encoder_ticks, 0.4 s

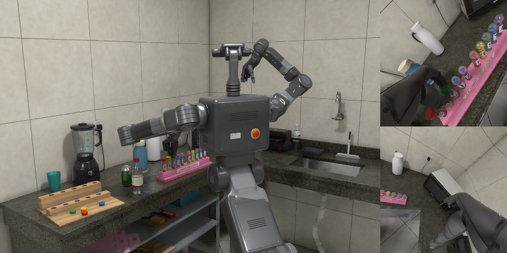R joints 126 63 -72 102 -88 106 -142, 392 -330 539, 0 0 -100, 100 0 0, 96, tips 15 -12 123, 21 106 124, 4 106 125, -13 107 122, -28 104 102. L joints 65 42 -80 119 33 -85 79, 450 131 126, 0 0 -100, -100 -5 0, 19, tips 15 -30 124, 23 -65 125, 7 -63 125, -10 -43 56, -22 -42 51. Torso joints 329. Base. Camera -1383 804 681, 90 -39 -19, -40 -92 -1
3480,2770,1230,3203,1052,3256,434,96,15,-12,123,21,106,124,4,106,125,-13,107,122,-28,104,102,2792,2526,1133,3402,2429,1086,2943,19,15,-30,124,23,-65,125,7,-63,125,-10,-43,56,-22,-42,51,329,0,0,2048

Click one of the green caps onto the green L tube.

3479,2771,1230,3204,1052,3255,435,96,15,-12,123,21,106,124,4,106,125,-13,107,122,-28,104,102,2790,2526,1129,3400,2425,1091,2946,24,15,-27,125,24,-68,125,7,-66,126,-10,-43,55,-21,-42,51,329,0,0,2048
